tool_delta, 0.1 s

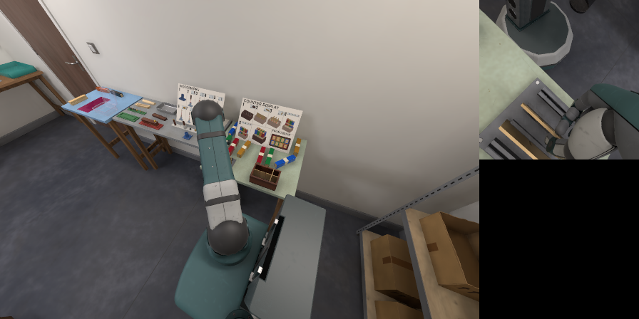R -121 798 669, 23 80 56, -30 60 -74, 0, tips 20 45 120, 19 55 106, 6 43 74. Base. Head -64 50. Camera 855, 0 77 64, 100 0 0

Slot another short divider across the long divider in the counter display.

R500500500t502509496i500499500m500500500 B500500500
